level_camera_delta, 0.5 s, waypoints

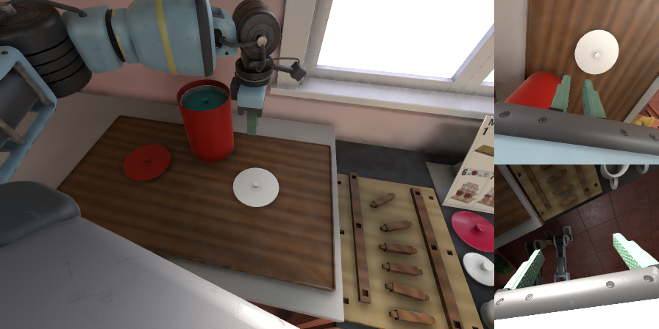R 355 227 -19, 0 100 0, 92 0 -40, 110. L 13 359 398, 0 100 0, -15 0 -99, 21. Base. Head 24 52. Camera 544, 0 79 62, 100 0 0

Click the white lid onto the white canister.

R500500500 L511625442500500500500 B500500500 E500499
